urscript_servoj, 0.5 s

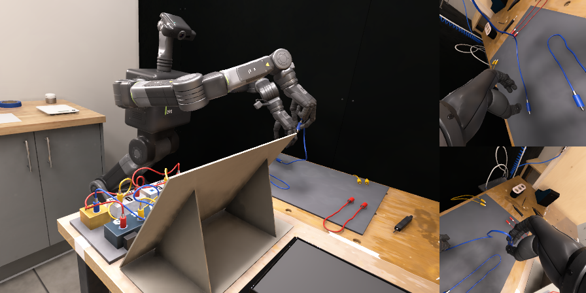R joints 102 12 -72 63 66 -82 51, 642 -19 1101, -3 14 -99, 100 1 -3, 7, tips 15 34 124, 24 56 125, 6 56 125, -10 42 56, -22 41 51. L joints 105 38 -98 101 66 -72 49, 552 152 971, -2 19 -98, -97 24 7, 34, tips 15 -22 124, 23 -71 125, 7 -71 125, -10 -40 66, -21 -39 59. Torso joints 259. Base. Camera 814 -949 1292, -43 84 -32, 87 48 8
servoj([1.7832, 0.2100, -1.2594, 1.0943, 1.1492, -1.4385, 0.8988]) # right
rq_move(237) # right
set_thumb([0.015, 0.034, 0.124]) # right
set_index([0.024, 0.056, 0.125]) # right
set_middle([0.006, 0.056, 0.125]) # right
set_ring([-0.010, 0.042, 0.056]) # right
set_little([-0.022, 0.041, 0.051]) # right
servoj([1.8281, 0.6715, -1.7061, 1.7571, 1.1597, -1.2594, 0.8620]) # left
rq_move(165) # left
set_thumb([0.015, -0.022, 0.124]) # left
set_index([0.023, -0.071, 0.125]) # left
set_middle([0.007, -0.071, 0.125]) # left
set_ring([-0.010, -0.040, 0.066]) # left
set_little([-0.021, -0.039, 0.059]) # left
set_torso([0.259])
set_base([0.000, 0.000, 0.0000])

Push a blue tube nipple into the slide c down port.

servoj([1.8936, 0.1739, -1.2356, 1.0588, 1.1901, -1.5111, 0.9174]) # right
rq_move(255) # right
set_thumb([0.015, 0.048, 0.120]) # right
set_index([0.023, 0.050, 0.123]) # right
set_middle([0.006, 0.050, 0.122]) # right
set_ring([-0.010, 0.043, 0.056]) # right
set_little([-0.021, 0.041, 0.051]) # right
servoj([1.8641, 0.5784, -1.7441, 1.7246, 1.1161, -1.4247, 1.1690]) # left
rq_move(166) # left
set_thumb([0.015, -0.023, 0.124]) # left
set_little([-0.021, -0.039, 0.060]) # left
set_torso([0.257])
